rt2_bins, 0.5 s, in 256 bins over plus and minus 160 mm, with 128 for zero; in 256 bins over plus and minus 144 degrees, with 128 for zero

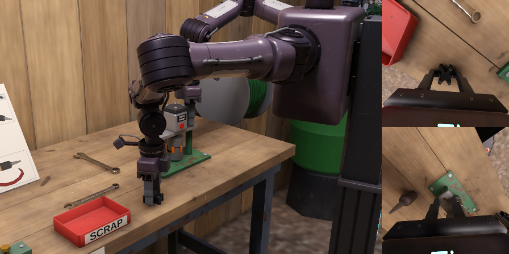R 432 -26 131, 0 0 -100, -67 74 0, 30. L 381 284 19, 0 0 -100, 24 -97 0, 54. Base. Camera -168 1164 578, 42 -84 -33, -89 -45 1

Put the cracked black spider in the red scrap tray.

0 127 125 157 128 128 128 186 128 129 155 128 128 128 142 128 128 128
